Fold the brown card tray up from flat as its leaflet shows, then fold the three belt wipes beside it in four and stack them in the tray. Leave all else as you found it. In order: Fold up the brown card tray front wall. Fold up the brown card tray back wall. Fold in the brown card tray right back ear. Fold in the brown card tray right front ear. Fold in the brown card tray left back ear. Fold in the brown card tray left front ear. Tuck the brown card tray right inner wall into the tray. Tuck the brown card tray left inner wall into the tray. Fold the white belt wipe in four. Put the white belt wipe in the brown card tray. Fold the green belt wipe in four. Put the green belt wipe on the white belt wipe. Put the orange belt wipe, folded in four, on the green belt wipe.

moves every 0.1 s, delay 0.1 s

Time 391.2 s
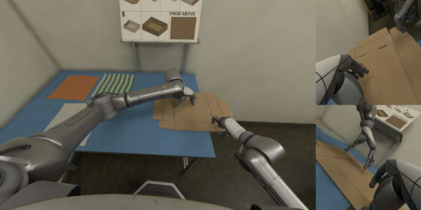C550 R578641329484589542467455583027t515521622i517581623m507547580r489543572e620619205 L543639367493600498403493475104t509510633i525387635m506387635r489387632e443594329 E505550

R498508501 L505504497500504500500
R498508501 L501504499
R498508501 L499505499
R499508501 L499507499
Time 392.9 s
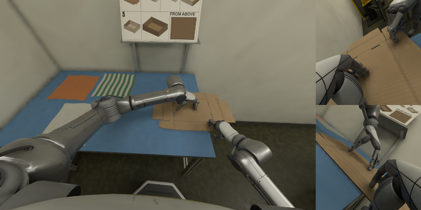C549 R577651332483589542467455583027t515521622i517581623m506547580r489543572e616622206 L546646367495600499402495480104t509510633i525387635m507389635r489387632e444598328 E505550

R499499509
R499498511 Lm500496501
R498495510499500500500
R498493507498500499500
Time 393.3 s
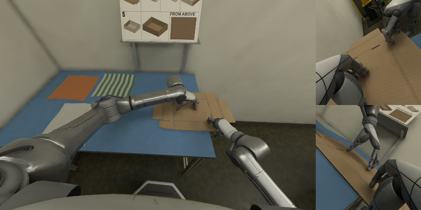C549 R577651336483589542467455583027t515521622i517581623m506547580r489543572e617623211 L546646367496600500402496480104t509510633i525387635m507389636r489387632e444598327 E505550

R498490505497500499500 Lm500495500
R498488504497500499500t500501500
R499487505496500498500 Lm500494500
R499486506496500498500t501504500 Lm500494500
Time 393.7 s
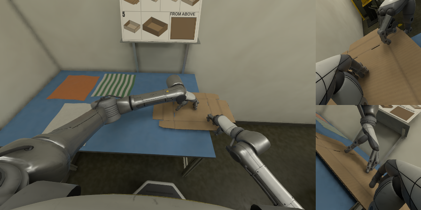C549 R577647338485592537467460585031t514517623i517581623m506547580r489543572e619623216 L546646367496600500402496480104t509510633i525387635m506388636r489387632e444598327 E505550

R499486506496500498500
R498486507496500498500t501507499 Lm500494500
R498487508495500498500t502509499
R499487509495500498500t502510498
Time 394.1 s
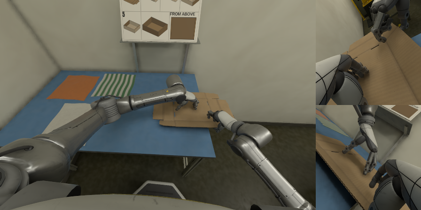C549 R577643341487594532466466588032t514515623i517581623m506547580r489543572e622621223 L546646367496600500402496480104t509510633i525387635m506387635r489387632e444598327 E505550

R499488510496500498500t502511498 Lm501495500
R498490511496500498500t502511498e504497524
R498491512495500498500t502511498e504496525
R499491512495500498500t502511498e505495525
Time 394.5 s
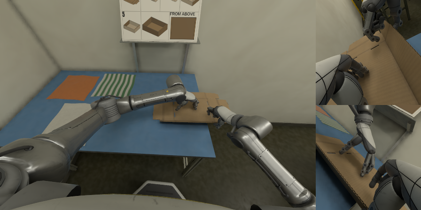C549 R577640344490596525465473590029t514518622i517581623m506547580r489543572e625619231 L546646367495600500402495480104t509510633i525387635m506387635r489387632e444598327 E505550

R499492512496500498500t502511498 Lm501495500
R499494513496500498500
R499495513496500498500t502510498 Lm502496500
R499497513496500498500
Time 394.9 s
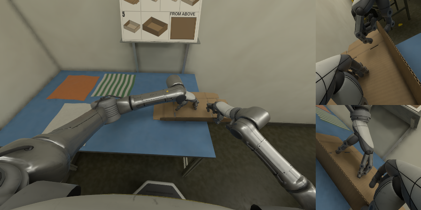C549 R577638349492598519465479591026t515522622i517581623m506547580r489543572e626617240 L546646367495600500402495480104t509510633i525387635m505385635r489387632e444598327 E505550

R499498513496500498500t501508498
R499499513496500498500 Lm503498500
R500500511497500499500 Lm503499500
R500500508498500499500t501506499
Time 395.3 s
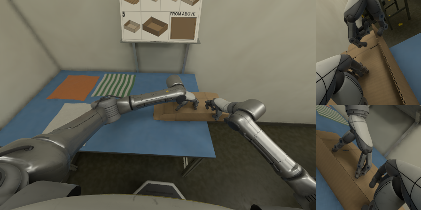C549 R577638354494599514464485592025t515523621i517581623m506547580r489543572e627615248 L546646367495600499402495480104t509510633i525387635m506385634r489387632e444598327 E505550

Lm503500501
Rt501504500 Lm503501501
hold
Rt500503500 Lm504502502
hold
R499499498t500502500 Lm504503502
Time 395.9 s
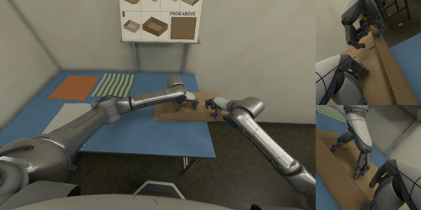C549 R578638355495599513464486592024t515524622i517581623m506547580r489543572e627615249 L546646367495600500402495479104t509510633i525387635m506385635r489387632e444598327 E505550

R499499495
R499499491t500501500 Lm504503501
R499500489 Lm504504501
R499500488
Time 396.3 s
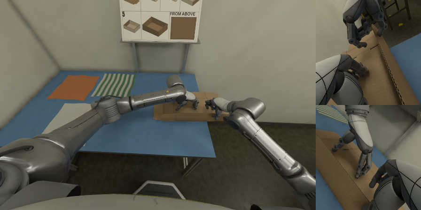C550 R577638352495599513464486592025t515523622i517581623m506547580r489543572e627615246 L546646367495600500402495479104t509510633i525387635m506385635r489387632e444598327 E505550

R499501488t500501500
R499503488t500499500 Lm503504501
R498504489
R499503491 Lm502505502
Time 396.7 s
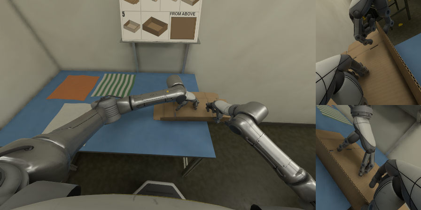C550 R577638347495599513464486592026t515522622i517581623m506547580r489543572e627616241 L546646367495600500402495480104t509510633i525387635m507386635r489387632e444598327 E505550

R499502494
R499501496
hold
Lm501505501
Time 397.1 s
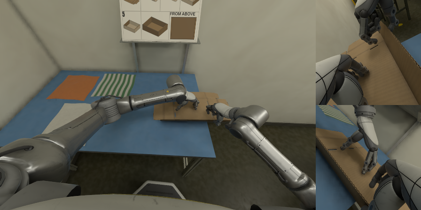C549 R577639345495599513464486592026t515521622i517581623m506547580r489543572e628616240 L546646367495600500402495480104t509510633i525387635m508386635r489387632e444598327 E505550

R499499500t500499500
Lm501506501
hold
R499499501 L497504498499502503500m501506502
R500498504 L497504499499504503500
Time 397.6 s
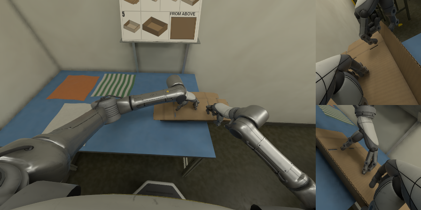C550 R577639345495599513464486592028t515520622i517581623m506547580r489543572e627616240 L546646367495600500402495481104t509510633i525387635m507386635r489387632e444597327 E505550

R501498507499501500500 L497505501499506502500
R502497510 L498505502499507502500m501507502e506489506
R502497513499501499500t500502500 L497505503498508503500e508488507
R501498513499501499500 L497505503498509503500e509490505
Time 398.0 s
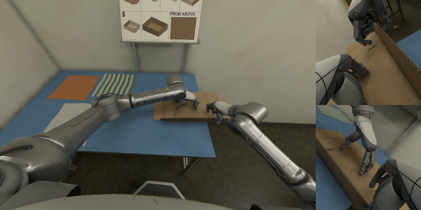C549 R578639349496599512466487593028t515520622i517581623m506547580r489543572e627615245 L546646368495600500401496490104t509510633i525387635m507387635r489387632e445594329 E505550

R500499513 L497506502499508503500
R500500513499500500500 L497506501499507503500
R500501513 L497506500
R500503513499500499500t501504500 L498506499499502503500
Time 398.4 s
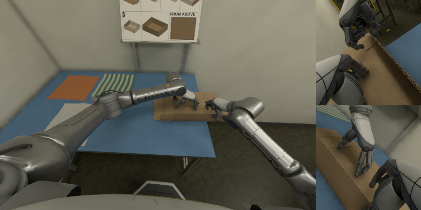C549 R578639355496599510466489593029t514519622i517581623m506547580r489543572e627615250 L546646370496600501400496499104t509510633i525387635m506388635r489387632e446593330 E505550

R500504513
R500506513t501505500 Lm502504501
R500507512499500500500
R500508511t501506500
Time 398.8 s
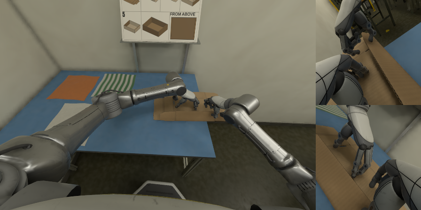C549 R578641360497600508466491594029t514518623i517581623m506547580r489543572e625615255 L546646370496600501400496499104t509510633i525387635m506388635r489387632e446593330 E505550

R500509510499499499500
R501511509t501508500 Lm502503501
R502514509t502510500
R502515508500500500500t502513501
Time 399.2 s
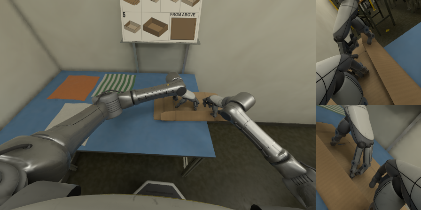C549 R578643363498600506466493594035t514513621i517581623m506547580r489543572e624615260 L546646370496600501400496499104t509510633i525387635m506387635r489387632e447593331 E505550

R502514507t502516501 L499506500m503504502
Rt503517502
Rt503520502
Rt503521502
Rt503522502
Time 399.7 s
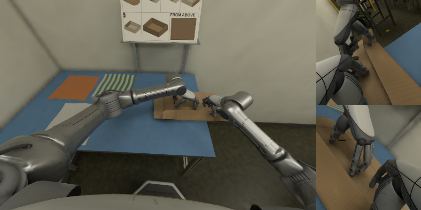C549 R579644364499600505467495594035t514512621i517581623m506547580r489543572e624615261 L546646371496600501400496499104t509510633i525387635m506387635r489387632e447593332 E505550

R502509503
R502506501503498502500
R503501498504498503500
R503496495504498502500
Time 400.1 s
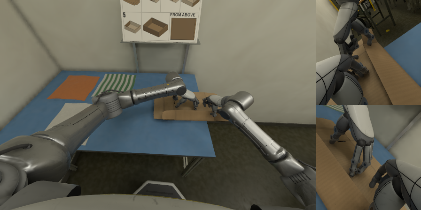C549 R579643363498600506467494594031t514516623i517581623m506547580r489543572e625615259 L546646371496600501400496499104t509510633i525387635m507387635r489387632e447593331 E505550

R502493490504498502500t503517499
R500490485t502514497
R498491482t502508497
R498494480t500502498 Lm500501501
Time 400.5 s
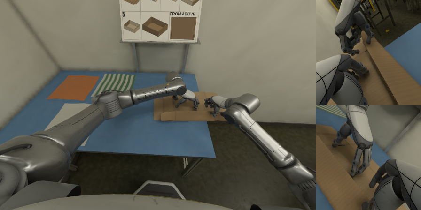C550 R579639357496600509466490594016t517532622i517581623m506547580r489543572e627614252 L546646370496600501400496500104t509510633i525387635m508389635r489387632e446592330 E505550

R498497479t500498499
R498500479t499495500
R499503482t499493501 Lm500501501
R499503487t499493501
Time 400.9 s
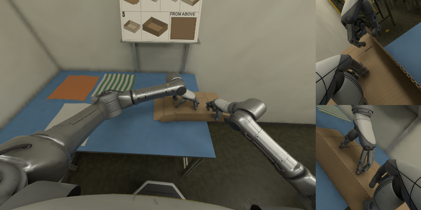C549 R578639349496599510466489593018t516529621i517581623m506547580r489543572e628614244 L546646370496600501400496500104t509510633i525387635m507388635r489387632e446592330 E505550

R499502492t499493501
R499501496
hold
Rt500498500 Lm500501501
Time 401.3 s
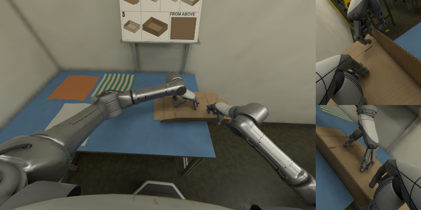C549 R578640346496599510466489593026t515522622i517581623m506547580r489543572e628615242 L546646370496600501400496500104t509510633i525387635m507388635r489387632e446592330 E505550

Rt500499500
Lm500500501
hold
R500500500
hold
hold
Lm500499501
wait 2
R499492499
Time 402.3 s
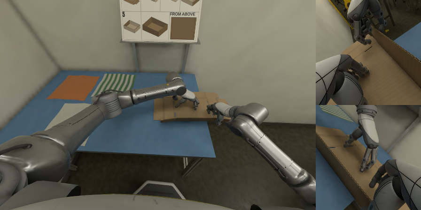C549 R578640346496599510466490593027t515521622i517581623m506547580r489543572e628615242 L546646370496600501400496500104t509510633i525387635m507388635r489387632e446592330 E505550

R500483499
R501476504499501499500
R502475512496502499500
R504483523493504498500 Lm500499501
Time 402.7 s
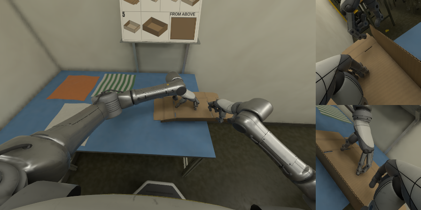C549 R579631348497600507467492594027t515521622i517581623m506547580r489543572e631611249 L546646370496600501400496500104t509510633i525387635m506388635r489387632e446592330 E505550

R507493531492505497500 Lm500498501
R507498535491505497500
R507498536491506498500
R507498536491506498500
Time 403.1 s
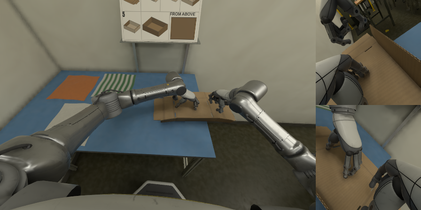C550 R583630362500600494475506597027t515521622i517581623m506547580r489543572e629605267 L546646369496600501400496500104t509510633i525387635m507388635r489387632e446592330 E505550

R507499535492506497500
R507500535492506497500
R506502535492505497500 Lm499498501
R503505535492505498500
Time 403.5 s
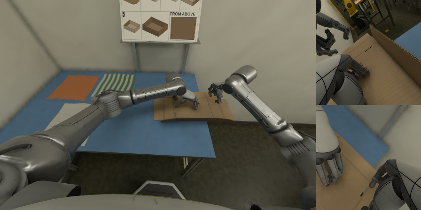C550 R586630377503598480483520596027t515521622i517581623m506547580r489543572e622599284 L546646369496600501400496500104t509510633i525387635m507388635r489387632e446592330 E505550

R499508535492506498500
R498510534493506498500 Lm499497501
R498511535493505499500
R498512535493505499500
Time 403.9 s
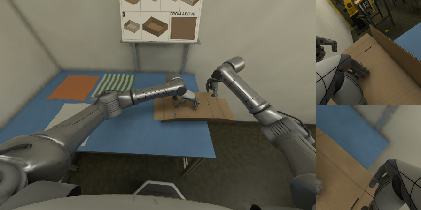C550 R586634391501594467491533594027t515521622i517581623m506547581r489543572e611593300 L546646369496600501400496500104t509510633i525387635m506388636r489387632e446592330 E505550

R497513535493506498500
R497514533493506498500
R497517530493505498500
R497523520497503498500 Lm500497500
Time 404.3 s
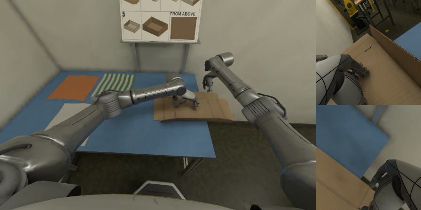C550 R585641405499589454499546589027t515521622i517581623m506547581r489543572e591582318 L546646369496600501400496500104t509510633i525387635m506388636r489387632e446592330 E505550

R497528508
R499526501502500499500
R500519498
R499511498
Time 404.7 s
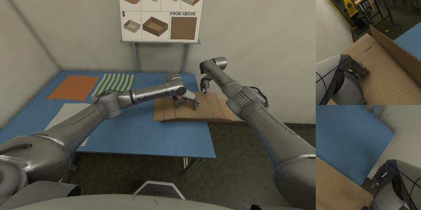C550 R585651407499589454501546589027t515521622i517581623m506547581r489543572e582581321 L546646369496600501400496500104t509510633i525387635m507387635r489387632e446592329 E505550

hold
hold
hold
R500499497
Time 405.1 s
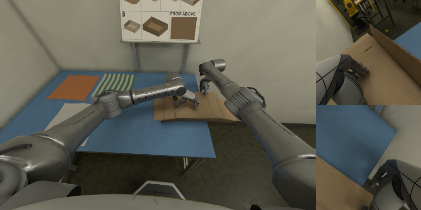C550 R585652408500589455501545589027t515521622i517581623m506547581r489543572e581581321 L546646369496600501400496500104t509510633i525387635m507387635r489387632e446592329 E505550

hold
R499499496
R499499493
R500499489
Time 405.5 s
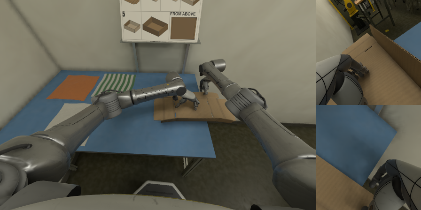C550 R585652407500589455501545589027t515521622i517581623m506547581r489543572e584583320 L546646369496600501400496500104t509510633i525387635m507387635r489387632e446592329 E505550

R500499487e517509490 Lm499498501
R500498486e517508490
R498496487
R498493490501500501500
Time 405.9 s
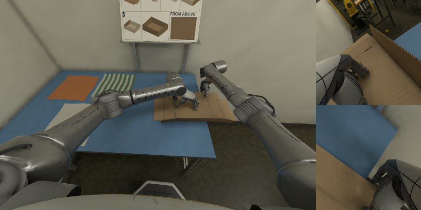C550 R584651402500589455501545589027t515521622i517581623m506547581r489543572e593589314 L546646369496600501400496500104t509510633i525387635m506388635r489387632e446592330 E505550

R497489494503500500500
R497487495504500500500
R497486495505500500500
R496486494505500501500i501496499
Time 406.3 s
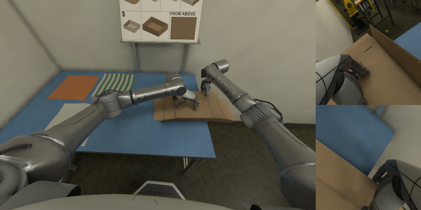C550 R583647400500592461501539592029t515521622i516585624m506547581r489543572e599592309 L546646369496600501400496500104t509510633i525387635m506388635r489387632e446592329 E505550

R496486492505500501500
R496486491506500500500i501493498 Lm500496501
R495487490506500500500i501491498
R495488489506499500500i502490498
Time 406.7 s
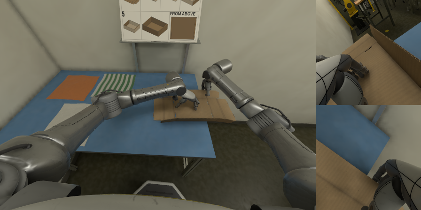C550 R582642397500595468502532595029t515521622i516586624m506547581r489543572e605595303 L546646369496600501400496500104t509510633i525387635m507388636r489387632e446592329 E505550

R495490488505499500500i502489498
R497491487505500500500i502489497
R497492486505500501500i502489497 Lm499495500
R497494485505499501500i502489497
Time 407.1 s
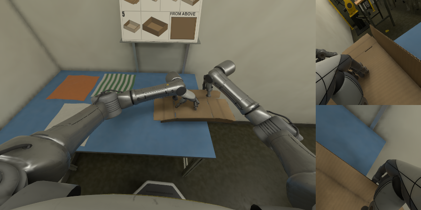C550 R582639392500597476502524597028t515521622i516583624m506547581r489543572e610598297 L546646369496600501400496500104t509510633i525387635m507388636r489387632e446592329 E505550

R498496485505499500500
R498498485505499500500i502490497
R498500485505500500500
R499501485505500500500
